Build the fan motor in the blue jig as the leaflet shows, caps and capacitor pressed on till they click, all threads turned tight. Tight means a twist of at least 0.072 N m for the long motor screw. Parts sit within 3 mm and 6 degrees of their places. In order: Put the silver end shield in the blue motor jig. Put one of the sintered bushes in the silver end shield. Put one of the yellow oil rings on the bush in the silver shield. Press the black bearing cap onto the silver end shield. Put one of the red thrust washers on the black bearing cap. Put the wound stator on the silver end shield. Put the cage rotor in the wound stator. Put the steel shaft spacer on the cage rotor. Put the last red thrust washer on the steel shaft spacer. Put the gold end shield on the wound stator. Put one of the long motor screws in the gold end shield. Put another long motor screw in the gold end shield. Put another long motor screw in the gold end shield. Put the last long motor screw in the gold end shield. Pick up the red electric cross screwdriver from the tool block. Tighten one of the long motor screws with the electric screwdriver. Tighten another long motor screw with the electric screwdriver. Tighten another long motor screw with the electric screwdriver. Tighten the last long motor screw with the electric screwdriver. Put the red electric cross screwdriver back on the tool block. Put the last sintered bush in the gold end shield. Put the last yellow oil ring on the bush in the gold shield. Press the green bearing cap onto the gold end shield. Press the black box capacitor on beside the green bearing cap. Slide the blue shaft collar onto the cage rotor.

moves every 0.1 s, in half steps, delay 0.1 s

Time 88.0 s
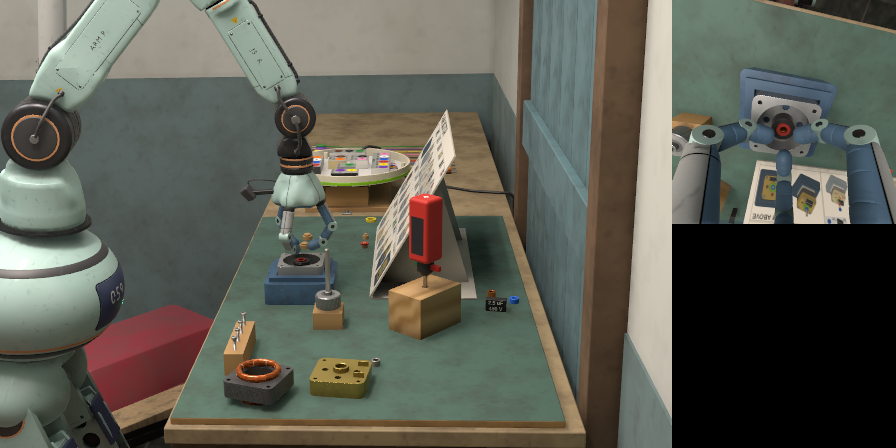C517 R481647699501600501539499592025t500480632i518510632m483510633e431513693

R463496443500512500500t500472514i529517514m472516513
R451496420500518500500t500466513i531518511m469518511
R446498405500522502500t500472507
R450498399498522502500
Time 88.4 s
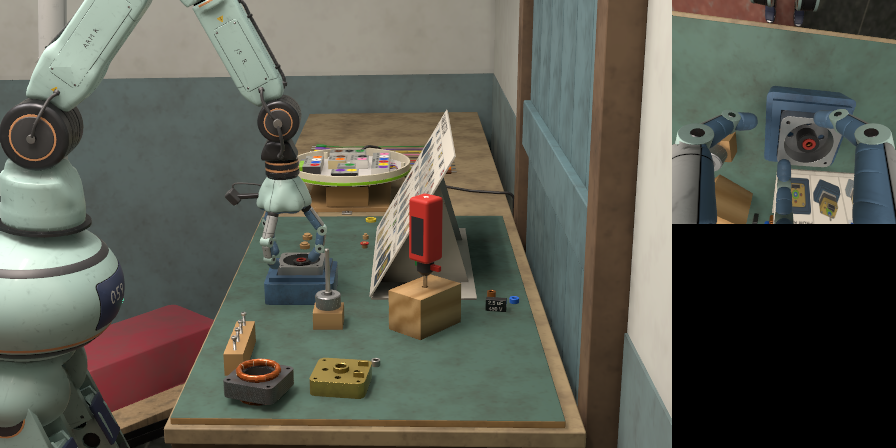C517 R473646685501600501550499587094t500446646i549528647m452528647e426509685

R456496398498522500500t500494500
R461496394498522500500t500497500i502501500
R465498391498524502500
R473498391498524502500
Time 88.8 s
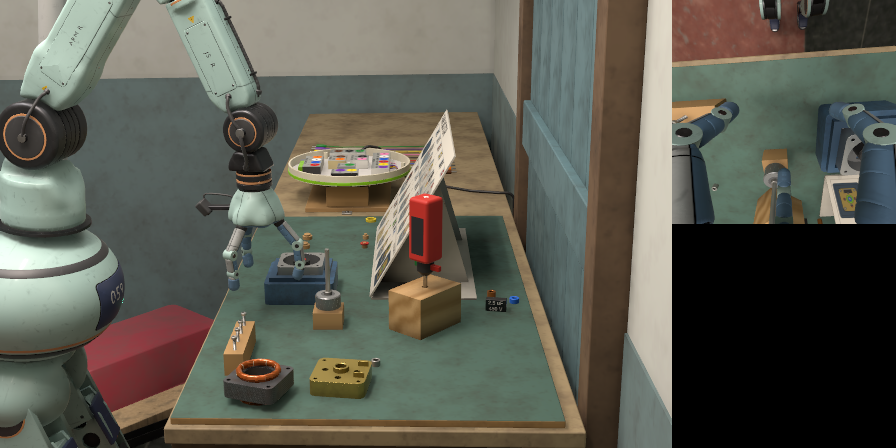C517 R463646663501600501563499577113t500435647i556532646m444532647e422508675

R481498388498522500500
R487498389498522500500
R494498387498522502500
R502498386498522502500
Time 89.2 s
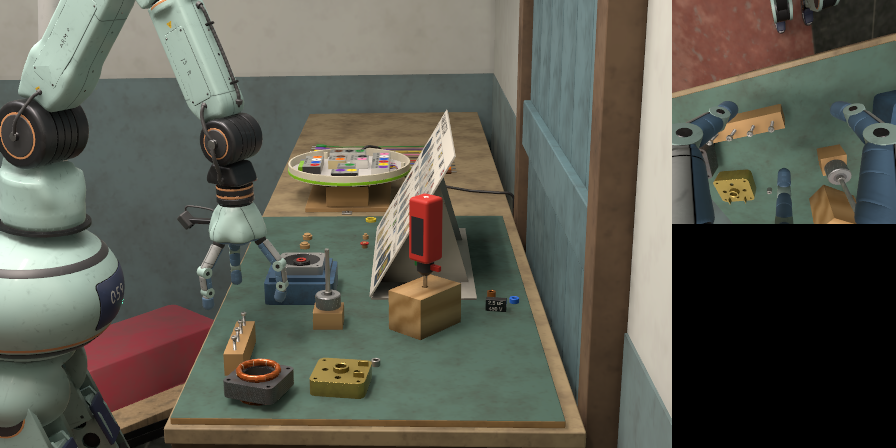C517 R460645639501600501576499565114t500435647i556533647m444532647e420510663

R510500386498522502500
R515500389498522500500
R523502390498524500500
R527504396498522500500
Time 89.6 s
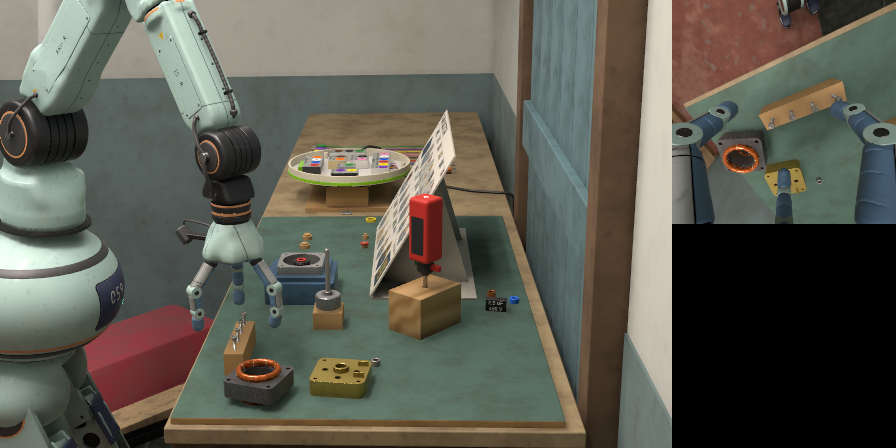C517 R462645615500600500586500552114t500435647i556533647m444532647e422517651

R528506410498518500500
R524506428498516500500
R518508451498512500500
R512510473
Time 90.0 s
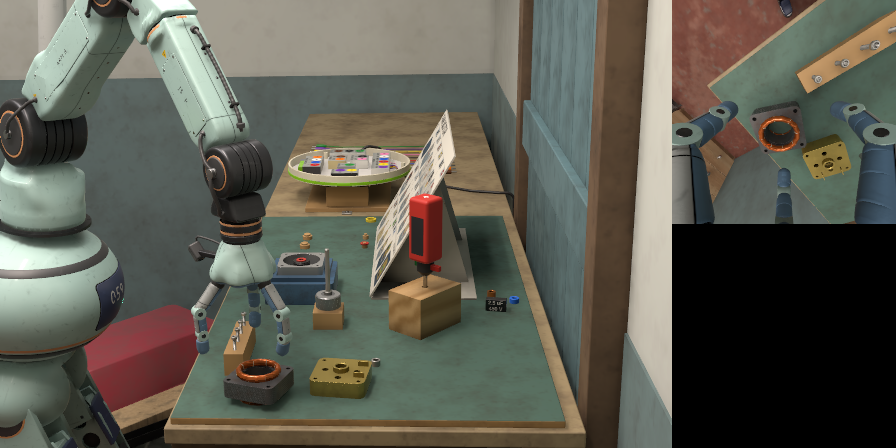C517 R468647596499600500592500539114t500435647i556533647m444532647e425525642

R505506488500502500500
hold
hold
hold
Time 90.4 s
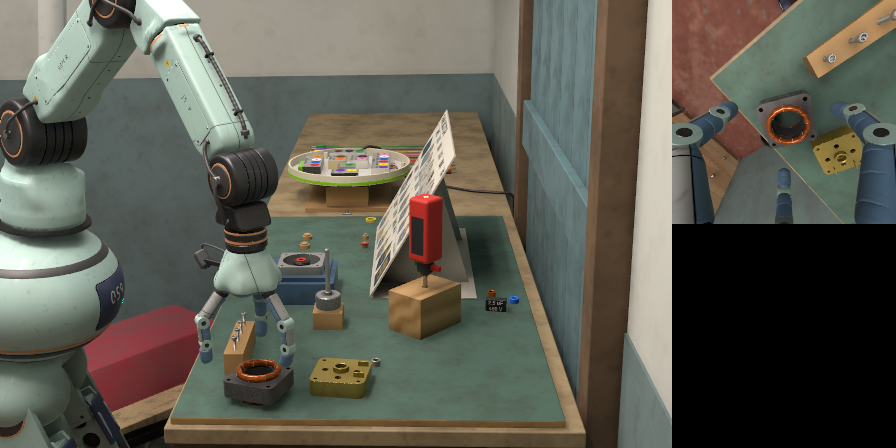C517 R469648594499600500593501538114t500435647i556533647m444532647e426526641

hold
R504514498498500498500
R506530499
R504544498
R502552498
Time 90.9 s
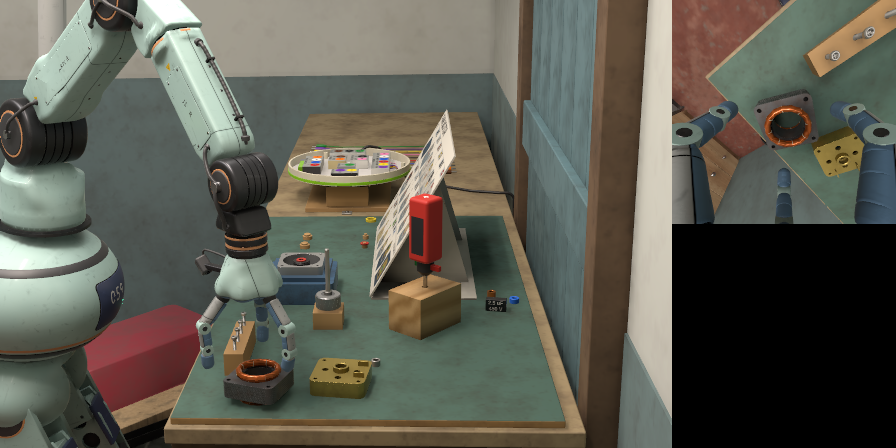C517 R469652594500600499593500538114t500435647i556533647m444532647e428529640

R500544500
R500528500
hold
R500502500
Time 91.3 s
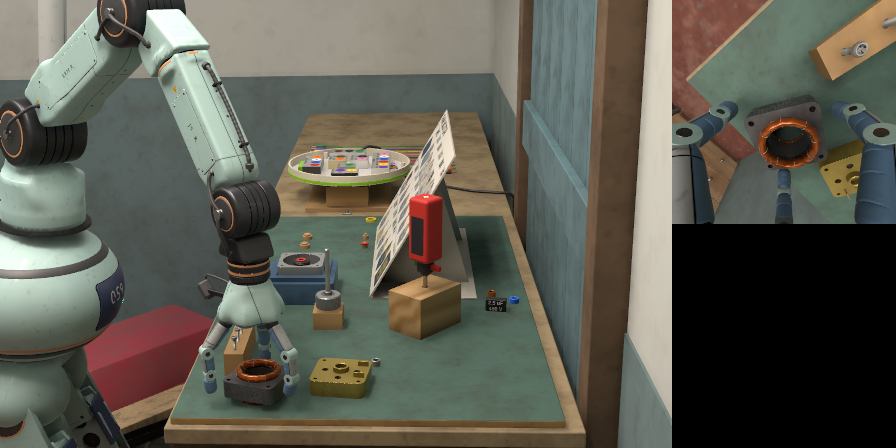C517 R470660594500600499593500538114t500435647i556533647m444532647e430533637

hold
hold
Rt500507500i496497500m504498500
hold
Ri496497500m504497500
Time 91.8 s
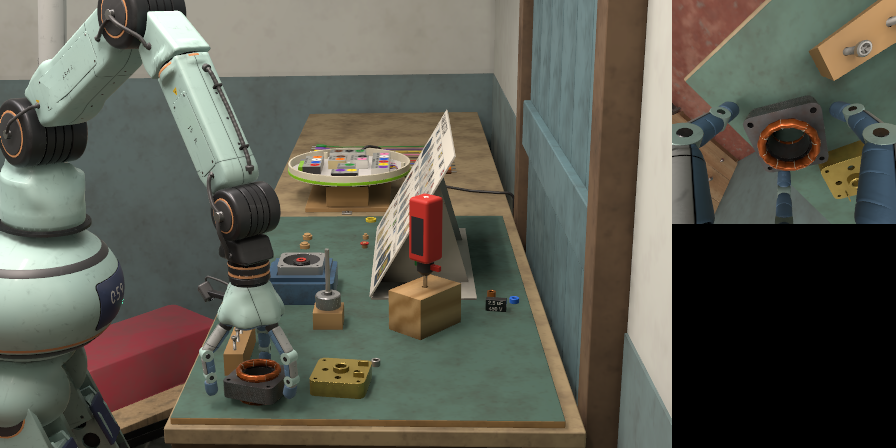C517 R470660594500600499593500538107t500440647i554531647m447531647e430533638

Rt500501500i495498500m504497500
Ri495498500m504497500
Rt500496500i495498500m504498500
Ri495497500m504498500
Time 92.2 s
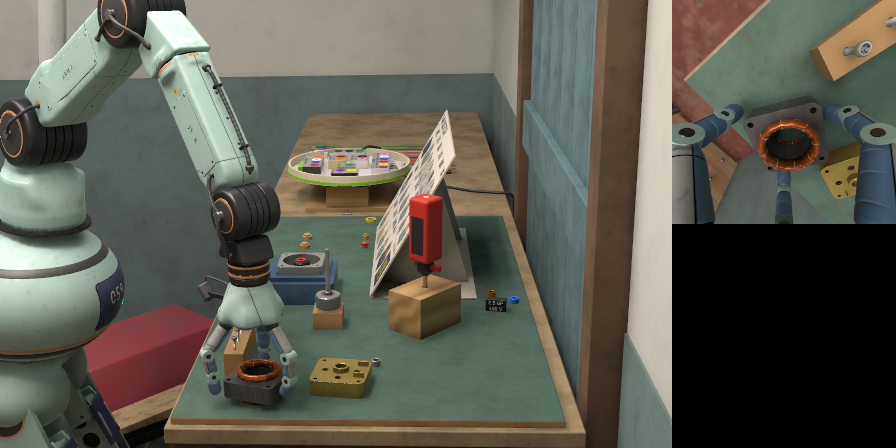C517 R469660594500600499593500538099t500440647i549528646m451528647e430533638

Ri496497500m504498500
Ri496497500m504498500
Ri500499500m504498500
Rm504498500
Rt500508500i494497500m505497500
Rt500520499i479489497m519489497
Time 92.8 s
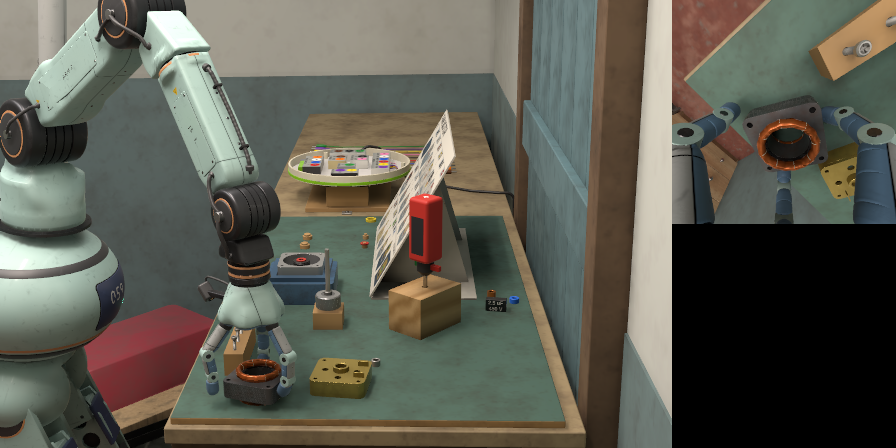C517 R470660594500600499593500538096t500438647i546526646m455526647e430533638

Rt500533495i464480489m535480489
Rt500537491i455475481m544475481
Ri456475481
R500490500
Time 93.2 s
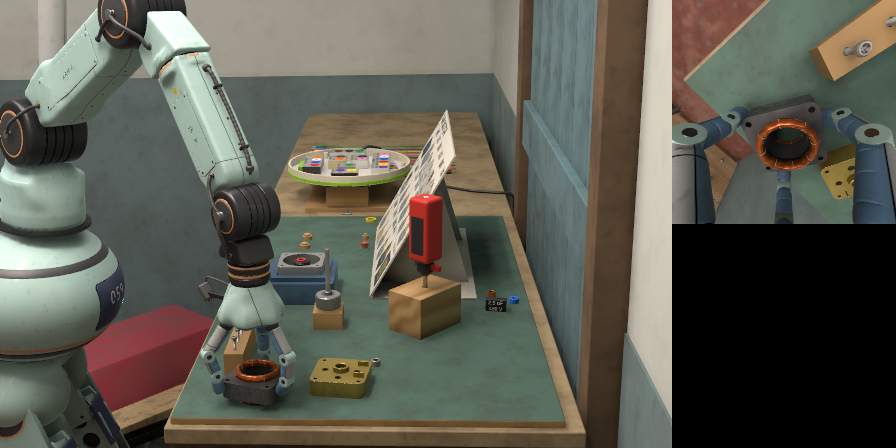C517 R469660594500600499593500538085t500447646i542525646m458525646e430533637

R500474502t500534492
R502452518500498500500i457474481
R506434547500494498500
R508424573500492498500
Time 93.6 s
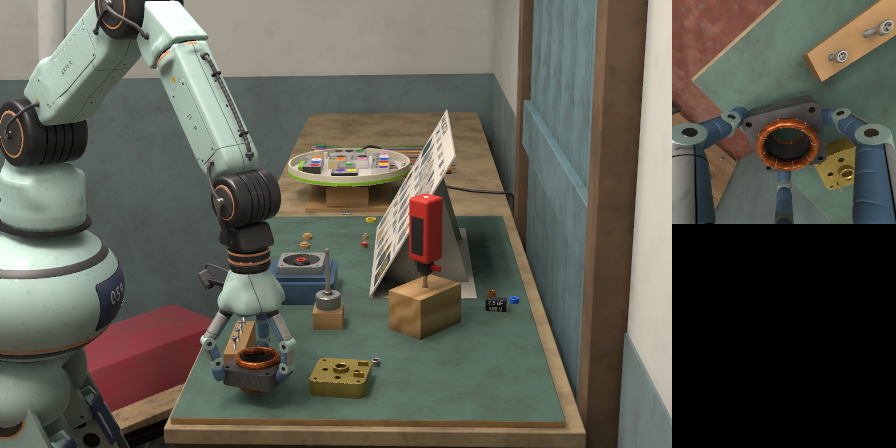C517 R470652598501600499592500540085t500447646i542525646m458525646e428527642

R509430589500492500500
R512442599500492502500
R511454601502490500500
R511458603502490500500
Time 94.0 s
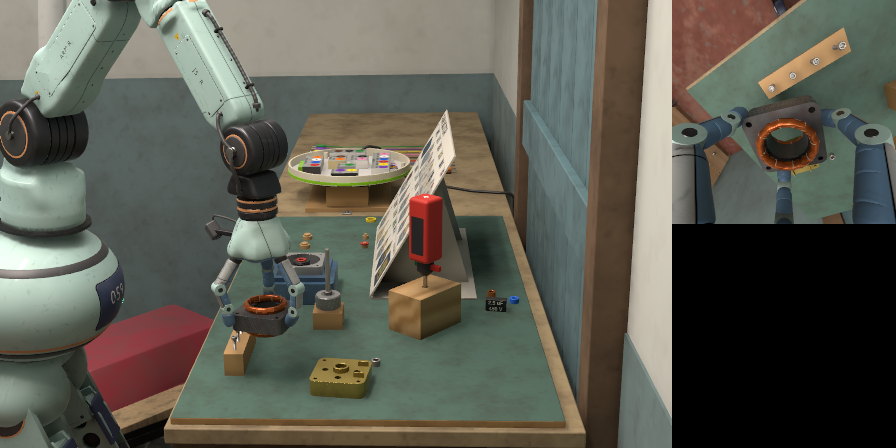C517 R472640619501600499589500546085t500447646i542525646m458525646e424515657

R511460605502490500500
R511464605502490500500
R513466607502492500500
R513470609502492500500
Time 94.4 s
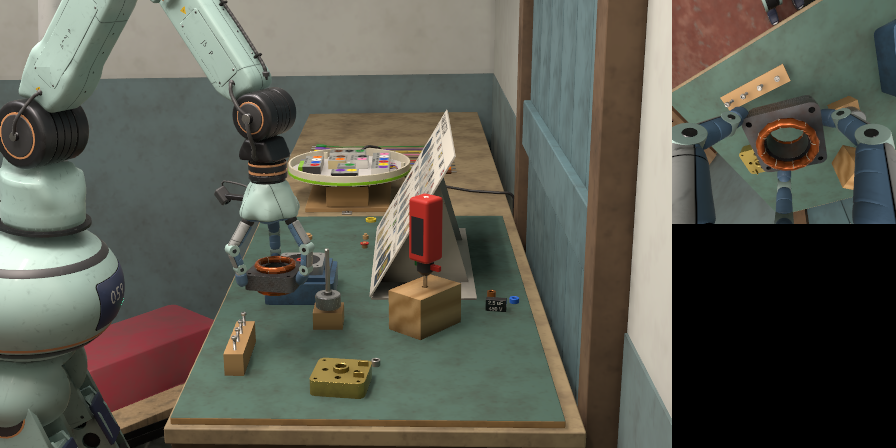C517 R475633641501600499586500552085t500447646i542525646m458525646e420508670

R513474609500490500500
R513478609500490500500
R513480609502492500500
R511486609502490500500i458473481
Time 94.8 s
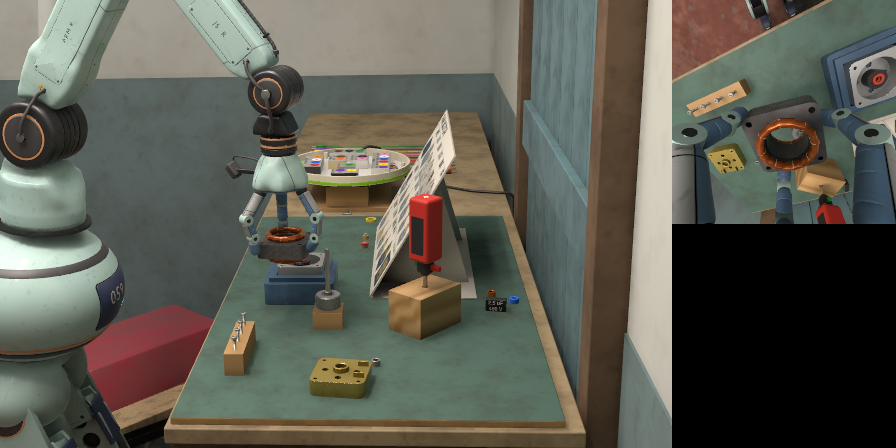C517 R477629665500600499582501558085t500447646i542525646m458525646e417504680

R513490609502490498500
R513500609502492498500
R513512607502492500500
R511528589502490500500
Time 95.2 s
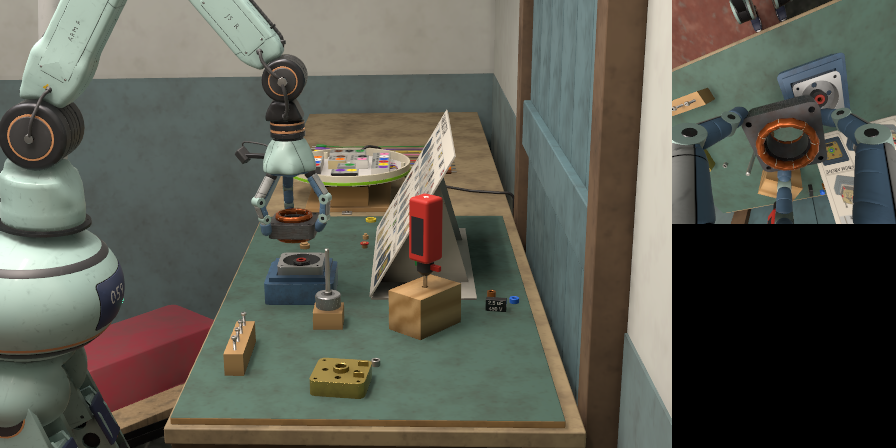C517 R480630689501600499578500563084t500447646i543525646m458525646e419505689

R509540565502492500500
R505542537
R503532514502498500500
R500516502502498498500
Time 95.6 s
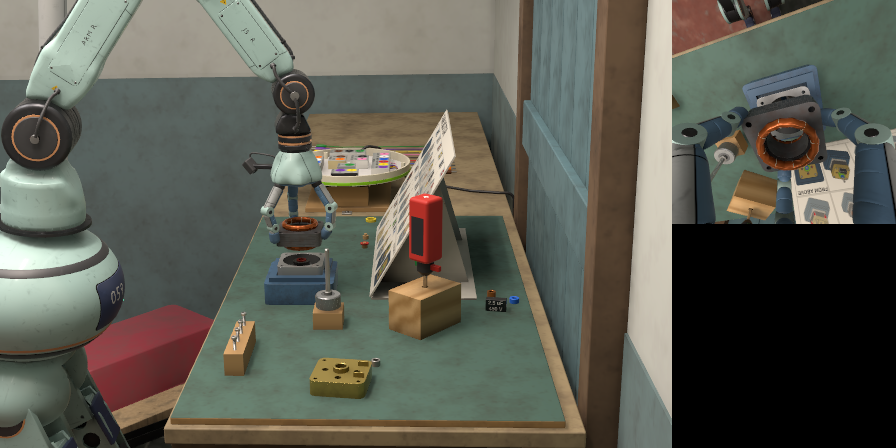C517 R481639699500600499575501566084t500447646i543525646m458525646e426509693

hold
hold
R500496500
R500496500
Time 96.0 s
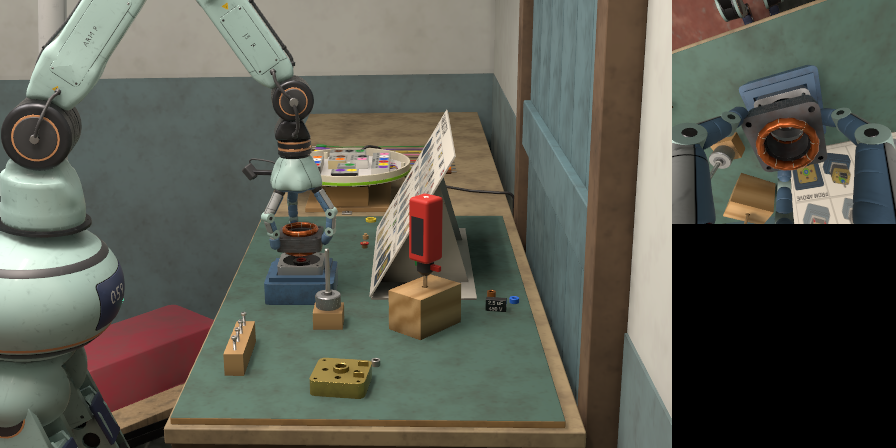C517 R481640698501600500575500566084t500447646i543525646m458525646e426509693

hold
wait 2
R500496500
R500500500
R498504500
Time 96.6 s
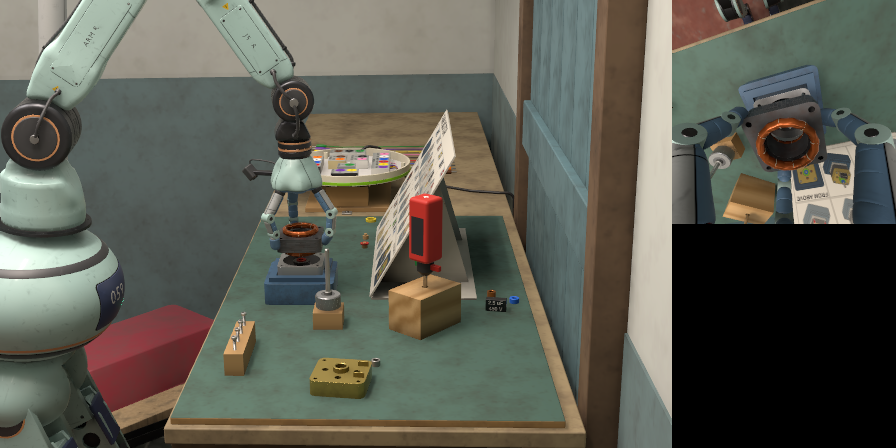C517 R481640698501600500575500566084t500447646i543525646m458525646e426509693

R498504500
R500504500
R500504502
R500504502m542474481
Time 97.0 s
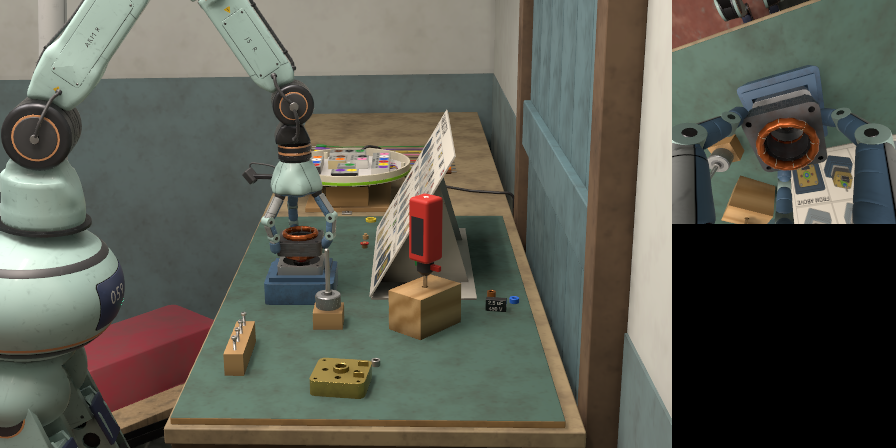C517 R481642698501600500575500566084t500447646i543525646m458525646e428510693

R498504500
R498504498
R498504500
R500504500
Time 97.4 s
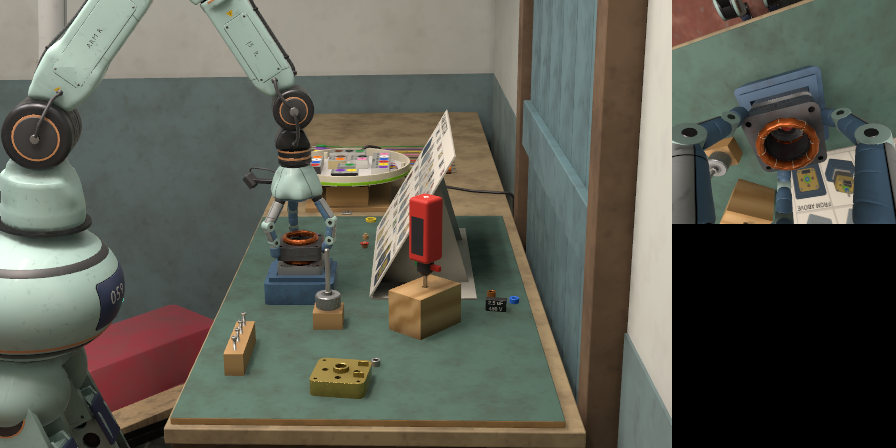C517 R481644698501600500575500566084t500447646i542525646m458525646e429511693

R500504500
R500504500
R500504500
R500502500
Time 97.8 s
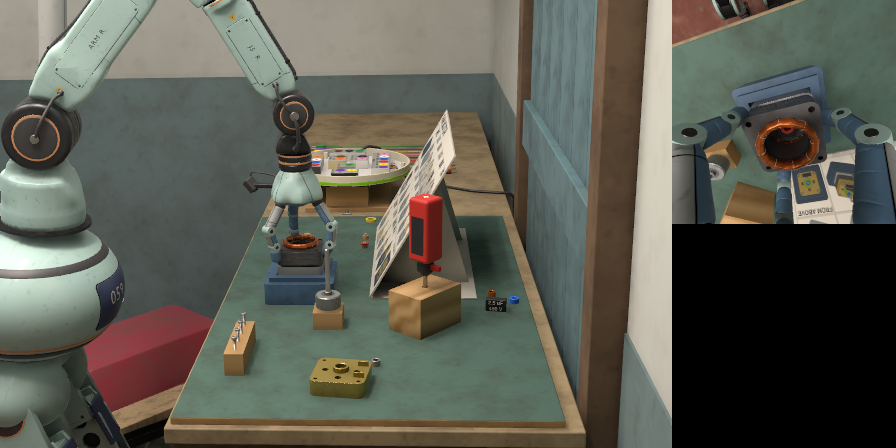C517 R481646699501600500575500566084t500447646i542525646m458525646e431513693

R500502500
R498504500
R500494500
hold
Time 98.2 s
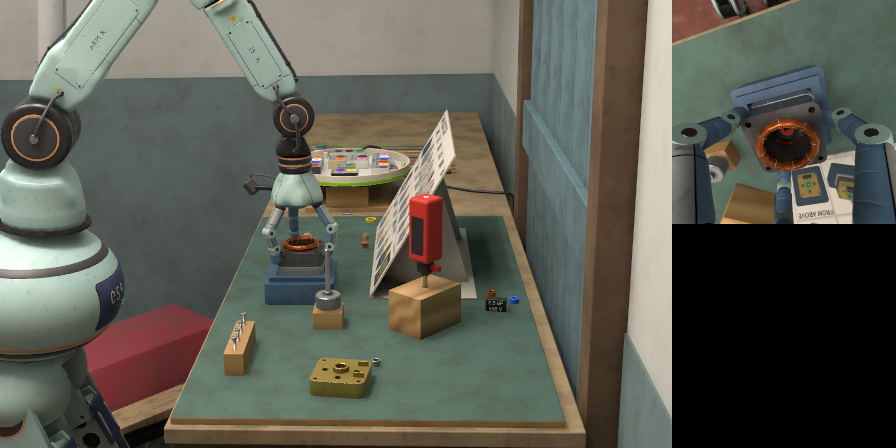C517 R481647699501600500575500566084t500447646i543525646m458524646e431513693

R500496500
hold
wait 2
R498500500500502500500t500525496i468481490m531481490
Rt500507500i490494499m510494499
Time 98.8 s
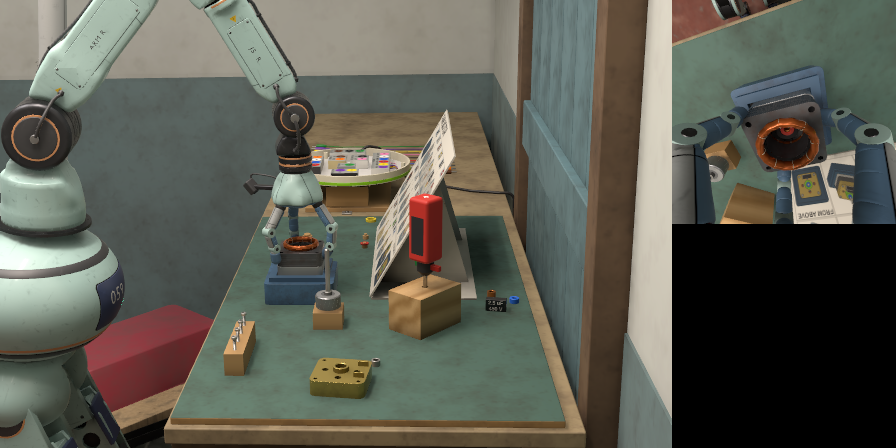C517 R481647699501600499575500566085t500447646i543525646m458525646e431513693

R500500500500500500500t500499500i501501500m499500500
R500498500t500495500i504502500m496502500
R498490500t500494500i506503500m494503500
R498480500t500493500i509505500m490505500
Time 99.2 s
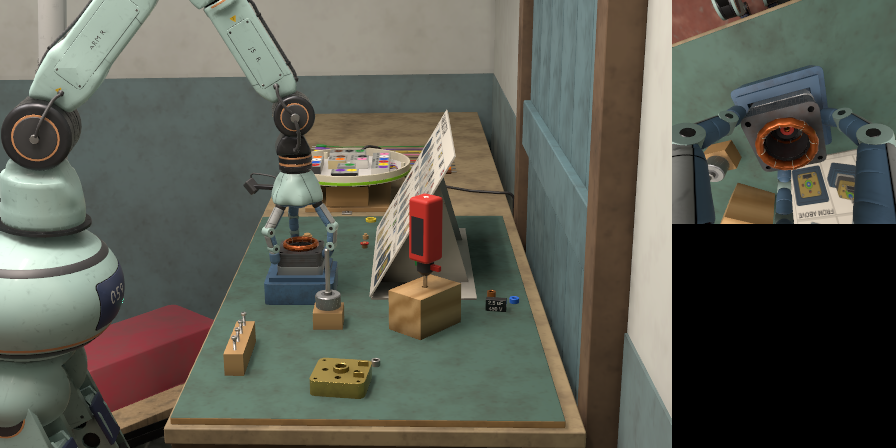C517 R481646699501600499575500566092t500443646i545526646m455527646e430512693

R500468500t500496500
R500462500t500500501i504502500m496502500
R500468500t500502500
R500480500
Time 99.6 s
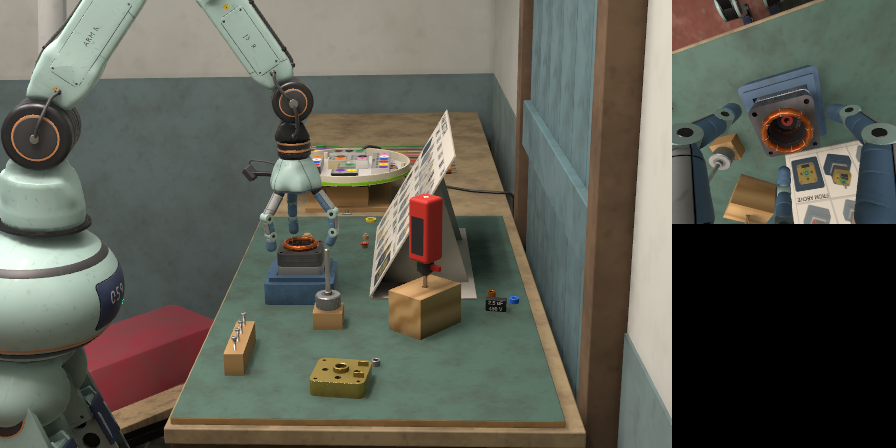C517 R481639699501600499575500566104t500440647i552530646m448530646e425509693

hold
hold
R500500500
hold
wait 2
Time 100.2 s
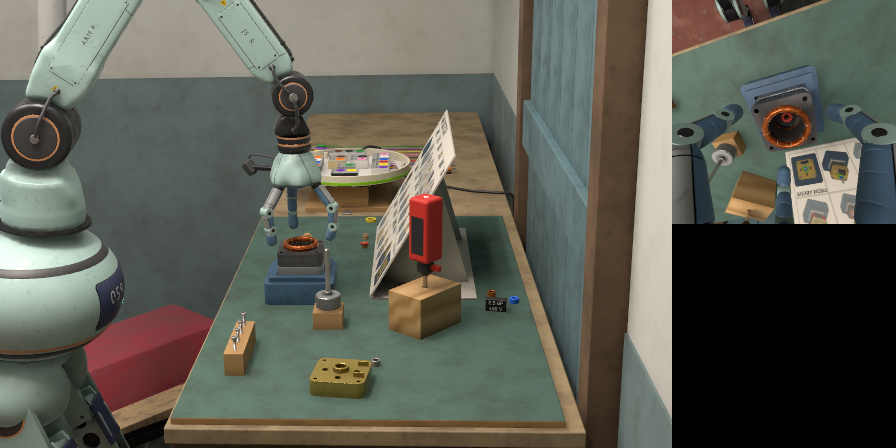C517 R481638699501600499575500566103t500441646i552530646m448530646e425508693

R505492490t500512500i489494500m511494500
R508484479500498500500
R516480455500496500500i489494500m511494500
R524480432500494500500t500504500i490494495m510494495
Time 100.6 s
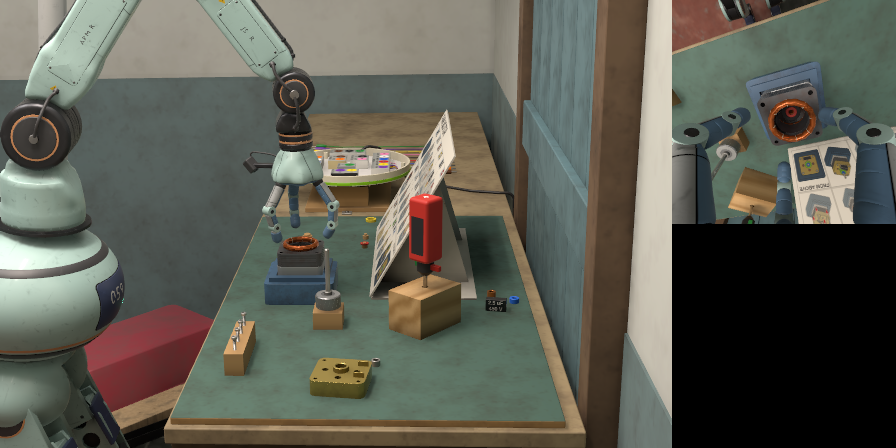C517 R483635694501600500574500567081t500452646i542524646m458525646e424508690

R531484416500494500500t500503500i490494491m510494491
R532488410500494500500t500510493i488493487m511493487
R532490410500494502500t500512490i489494490m510494490
R529492416498494502500t500512488i490494494m510494494
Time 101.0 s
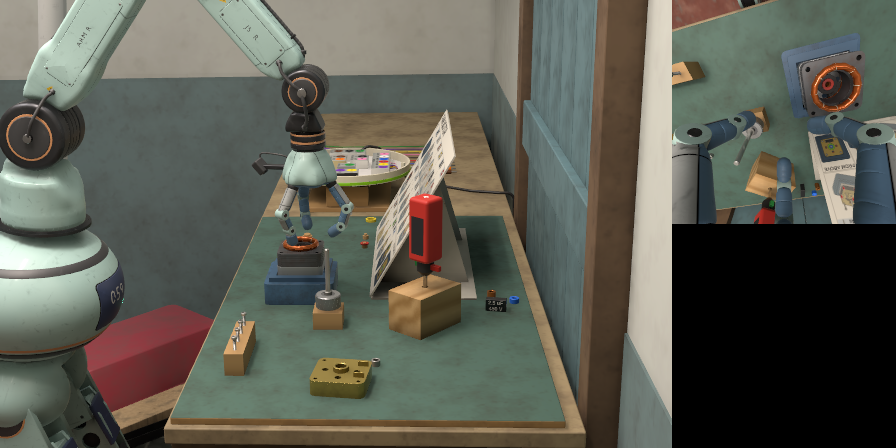C517 R490632675500600501571500571053t500461641i528516634m472516634e426510683

R526494430498494500500t500511491i491494498m510494498
R521496446t500508495i495497499m505497499
R513498463i496498500m504497500
R508500477500498500500t500504500i496498500m503498500
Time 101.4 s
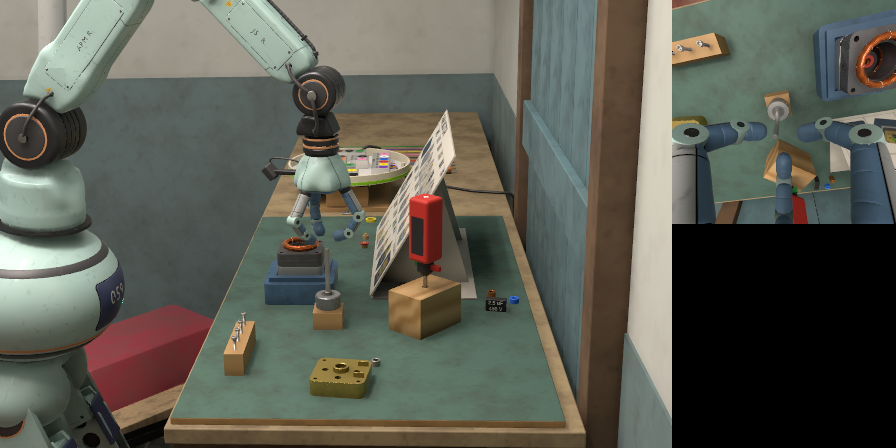C517 R494631662500600500569500572034t500473633i520512632m480512632e429512678

Rt500506500
R500498498t500502500i500500499m501500500
Rt500507497i494496496m507496496
R500500500t500503500i499500500m501500500
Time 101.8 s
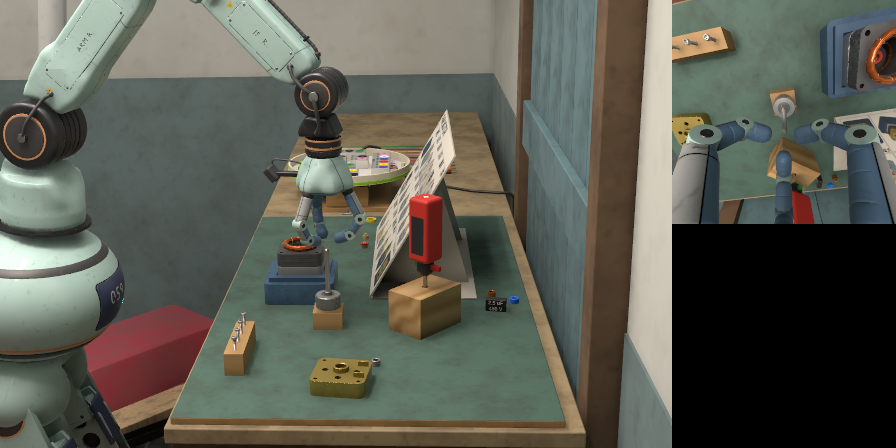C517 R495631661500600500568500573026t500477632i517510631m483510632e429513677

Rt500505498i492496497m507496496
Rt500500501i502501502m498501502
Rt500500501
hold
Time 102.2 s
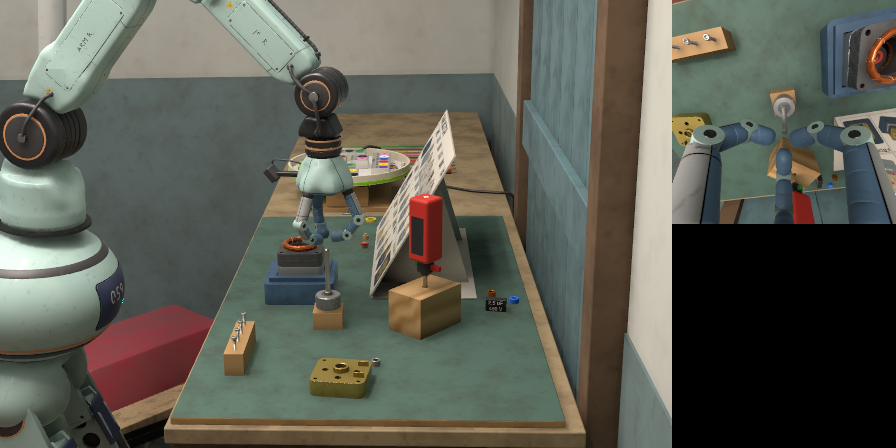C517 R495631661500600500568500573020t500480632i515509631m485509632e429513677

R500502500
R500512502
R498524502
R500542502
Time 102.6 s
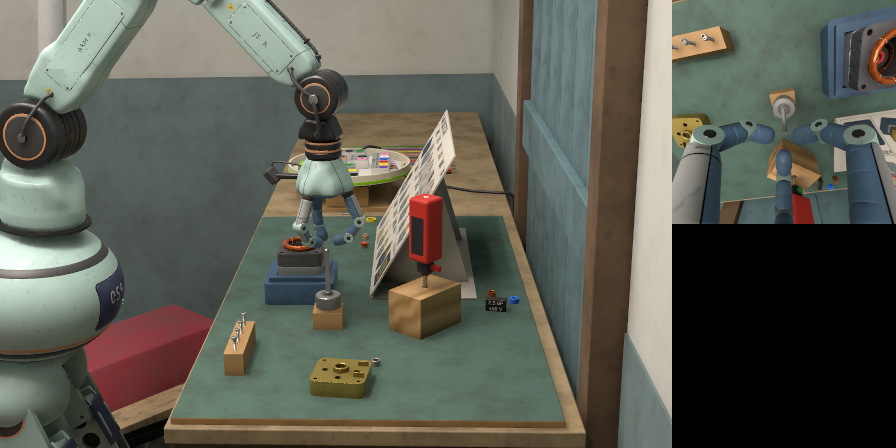C517 R494633661500600500568500573023t500480633i517510632m483509633e431514677

R500554500
R502558498
R500550498
R500536500
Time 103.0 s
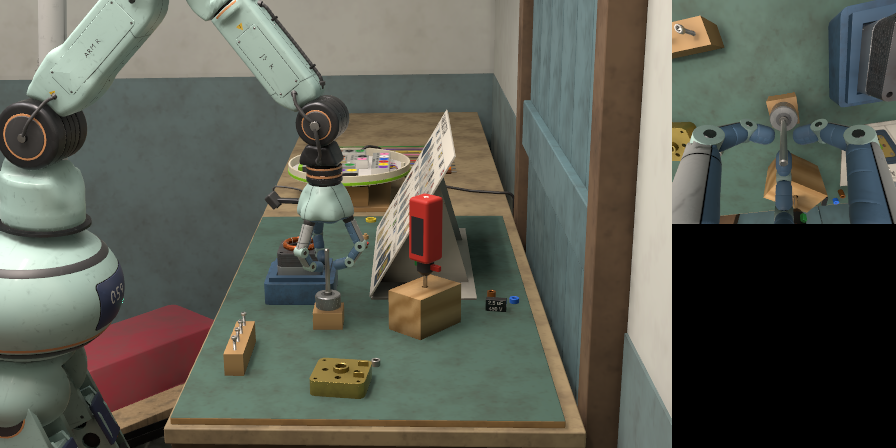C517 R495645661500600500568500573023t500480633i517510632m483509633e436519675

R500520500
R500510500
hold
R500500500498500500500
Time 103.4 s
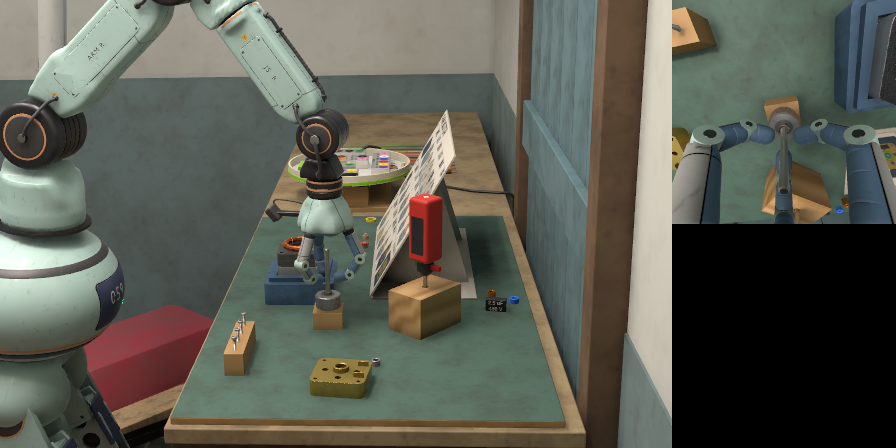C517 R495648661500600500568500573023t500480633i517510632m483509633e438521675

hold
R500500502500500500500
hold
Rt500505500i496498500m504498500
hold
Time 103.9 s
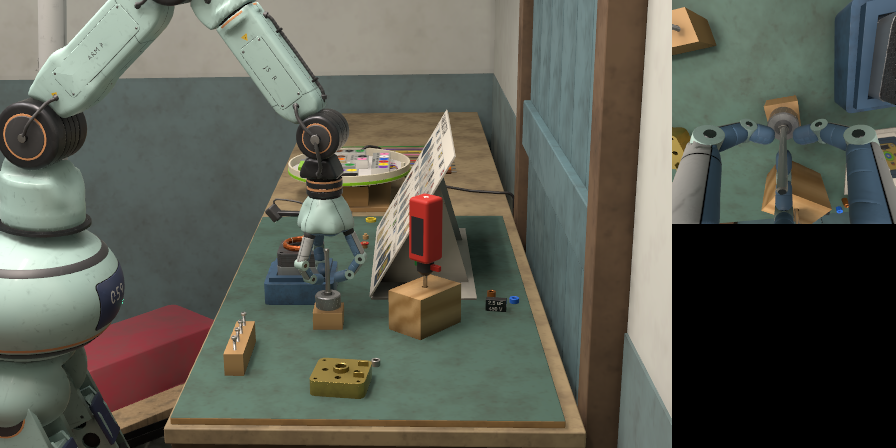C517 R495648661500600500568500573023t500480633i517510632m483509633e438520675

Rt500505500m504498500
Rt500504500i496498500m504497500
Rt500504500i496498500m504497500
Rt500504500i496498500m504497500
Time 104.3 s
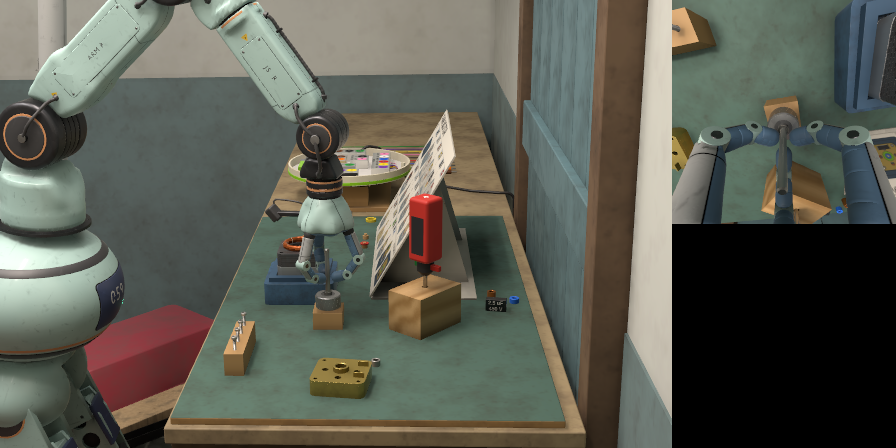C517 R495648661500600500568500573012t500487633i512507632m488507633e438520675

Rt500504500i496498500m505498500
Rt500502500i496498500m501500500
Rt500499500i496497500
Rt500503498i496498497m505497496
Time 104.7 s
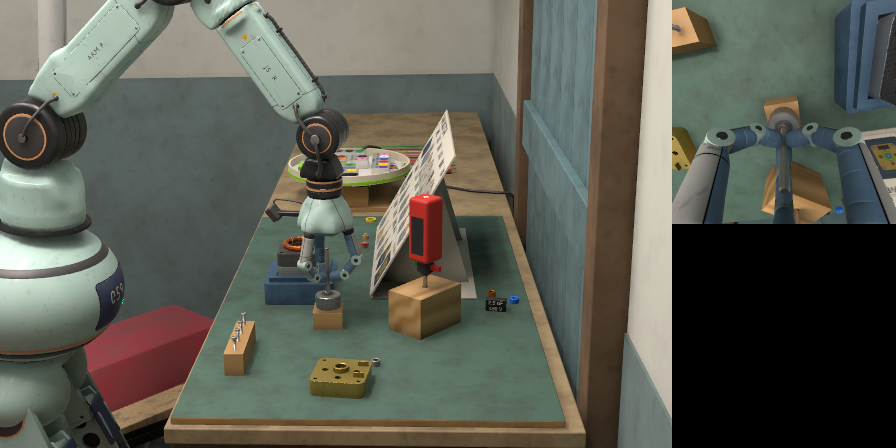C517 R495648661500600500568500573005t500490633i509505633m491506634e438520675

R500500500t500510493i489494490m514492489
Rt500513490i486492486m518490485
R500496500t500512491m516491486
R500482500t500511492i487492488
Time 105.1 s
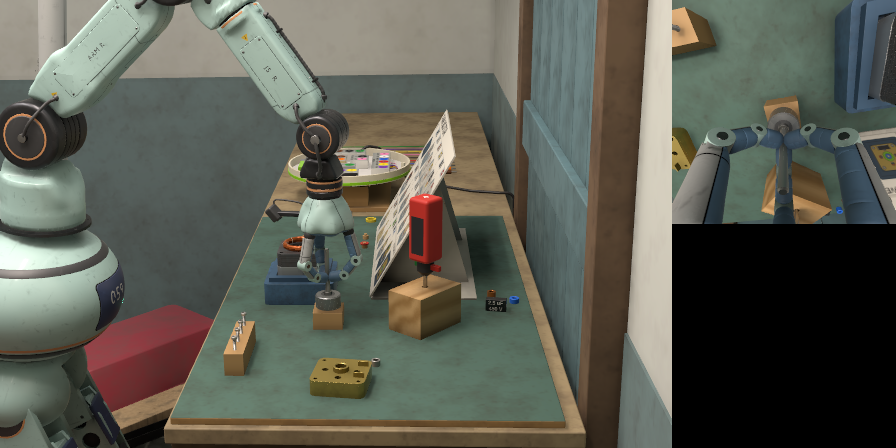C517 R495648661500600500568500573002t500491632i507504632m492505632e438520675

R500462500
R498444500
R498432504t500513491i485491486m517489485
R490428527t500514489i483490483m519488482
